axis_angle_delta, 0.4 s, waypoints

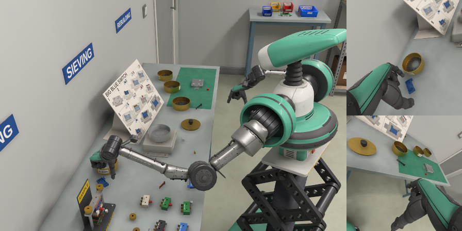R 388 -202 65, -8 0 -100, 100 0 -8, 72, tips 15 -12 123, 15 106 124, 6 44 75, -10 40 67, -21 39 60. L 511 601 79, 2 0 -100, -99 15 -2, 44, tips 15 -6 125, 15 -87 125, 6 -44 75, -10 -40 66, -22 -39 60. Base. Camera -335 1149 953, 56 -63 -54, -76 -65 -2

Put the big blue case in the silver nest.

right position: 0.1 0.0 -0.1; rotation: -0.22 0.98 -0.04 0.1; gripper: 7.2; thumb: 0.0 0.0 0.0; index: 0.0 0.0 0.0; middle: 0.0 -0.1 0.1; ring: 0.0 0.0 0.0; little: 0.0 0.0 0.0
left position: 2.5 1.6 -2.2; rotation: 0.31 -0.24 0.92 0.5; gripper: 4.4; thumb: 0.0 0.0 0.0; index: 0.0 0.0 0.0; middle: 0.0 0.0 0.0; ring: 0.0 0.0 0.0; little: 0.0 0.0 0.0
base: 0.0 0.0 0.0
